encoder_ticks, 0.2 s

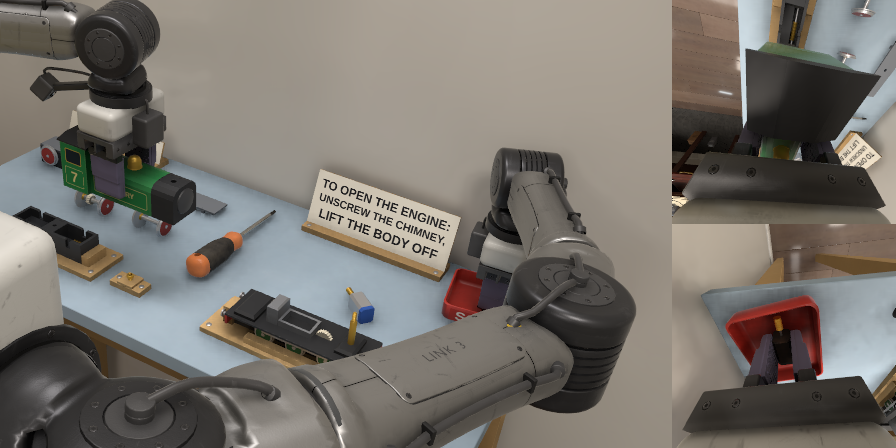R joints 82 30 -88 55 86 -85 -70, 683 -282 879, 0 0 -100, -100 -9 0, 19. L joints 95 40 -88 112 95 -93 -17, 475 149 1002, 0 0 -100, 100 0 0, 44. Torso joints 431. Base. Camera -183 -438 1499, 77 35 -53, 47 -88 10
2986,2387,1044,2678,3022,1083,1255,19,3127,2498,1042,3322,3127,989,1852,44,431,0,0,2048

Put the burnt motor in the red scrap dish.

2983,2386,1045,2675,3020,1087,1254,0,3127,2498,1042,3322,3128,989,1852,37,431,0,0,2048
